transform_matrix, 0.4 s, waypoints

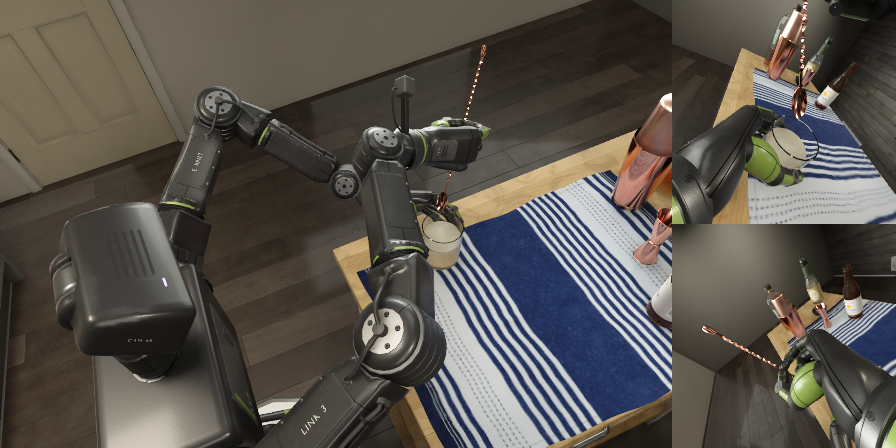R 619 205 268, 61 68 -40, 72 -69 -7, 0, tips 18 39 106, 19 52 108, 7 45 63, -10 43 56, -22 42 51. L 542 129 65, 13 -89 -43, -99 -14 -1, 73, tips 16 -4 125, 21 -91 126, 4 -92 125, -13 -91 121, -27 -90 109. Camera 221 -347 839, 14 61 -78, 92 -37 -12
right matrix: 0.323 0.723 0.611 0.619 0.247 -0.687 0.683 0.205 0.914 -0.070 -0.401 0.268; gripper: 0.000; thumb: 0.018 0.039 0.106; index: 0.019 0.052 0.108; middle: 0.007 0.045 0.063; ring: -0.010 0.043 0.056; little: -0.022 0.042 0.051
left matrix: 0.051 -0.990 0.134 0.542 -0.427 -0.143 -0.893 0.129 0.903 -0.011 -0.430 0.065; gripper: 0.073; thumb: 0.016 -0.004 0.125; index: 0.021 -0.091 0.126; middle: 0.004 -0.092 0.125; ring: -0.013 -0.091 0.121; little: -0.027 -0.090 0.109

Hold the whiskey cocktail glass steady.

right matrix: 0.324 0.723 0.611 0.617 0.247 -0.688 0.683 0.199 0.913 -0.070 -0.401 0.249; thumb: 0.019 0.045 0.103; index: 0.020 0.046 0.104; ring: -0.010 0.043 0.057
left matrix: 0.051 -0.990 0.134 0.542 -0.426 -0.143 -0.893 0.130 0.903 -0.012 -0.429 0.065; gripper: 0.058; thumb: 0.016 -0.022 0.124; index: 0.021 -0.081 0.126; middle: 0.004 -0.087 0.125; ring: -0.013 -0.087 0.122
